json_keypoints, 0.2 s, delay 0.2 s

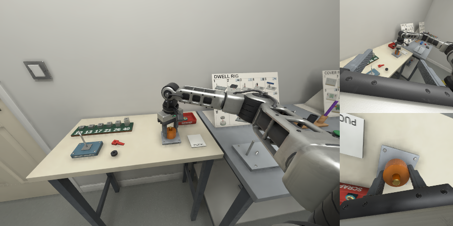R 503 -236 35, 0 1 -100, -18 98 1, 53. L 431 265 355, 25 -95 -19, -97 -25 -1, 110. Base. Head -27 31. Camera 121 -40 399, 77 -39 -51, -45 -89 0
{"right": {"points": [503.4, -237.0, 155.3, 509.9, -272.0, 35.0, 496.8, -200.1, 35.6]}, "left": {"points": [401.0, 379.3, 377.8, 368.2, 248.9, 354.7, 493.9, 281.8, 355.7]}, "base": [0.0, 0.0, 0.000], "head": [-0.467, 0.534]}

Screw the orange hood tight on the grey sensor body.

{"right": {"points": [503.7, -238.3, 155.3, 483.2, -262.7, 35.4, 523.6, -214.1, 35.3]}, "left": {"points": [400.9, 379.0, 378.0, 368.1, 248.6, 354.8, 493.9, 281.6, 355.8]}, "base": [-0.1, 0.0, 0.000], "head": [-0.465, 0.534]}
